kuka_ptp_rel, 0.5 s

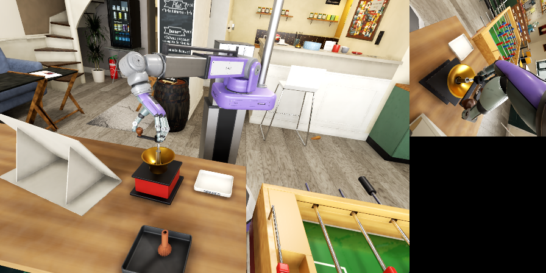R joints 51 95 199 31 -96 -125, 543 -474 237, 22 -27 -94, 34 92 -18, 88, tips 14 -7 122, 21 97 121, 4 96 123, -12 92 119, -28 91 104. Torso joints 710. Base. Camera 1230 -431 612, -85 19 -48, 16 98 10

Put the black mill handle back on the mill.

PTP_REL {A1 0.09, A2 -1.19, A3 -1.5, A4 -0.06, A5 0.98, A6 -0.69}
GRIP(73.5)
